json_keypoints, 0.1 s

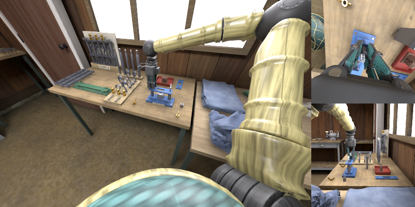R 711 -234 124, 0 0 -100, 76 -65 0, 17. Base. Head -21 42. Camera 128 -31 514, 69 -27 -67, -37 -93 0
{"arm": {"points": [711.0, -233.2, 244.5, 697.2, -221.9, 124.4, 725.1, -245.7, 124.5]}, "base": [0.0, 0.0, 0.000], "head": [-0.375, 0.739]}

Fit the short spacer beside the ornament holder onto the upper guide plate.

{"arm": {"points": [711.4, -232.9, 241.1, 701.0, -224.4, 121.1, 722.2, -242.4, 121.2]}, "base": [0.1, 0.0, 0.000]}
